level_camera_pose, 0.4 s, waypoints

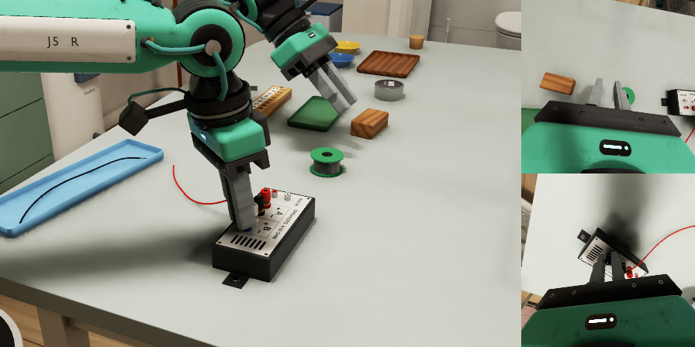R -21 367 614, 16 99 0, -42 7 91, 13. L 126 329 878, 62 71 -33, -47 0 -88, 22. Camera 421, 0 46 89, 100 0 0
R495592403516599500458507591013 L531582470562571467453500412022

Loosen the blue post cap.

R496591403517599499404516521009
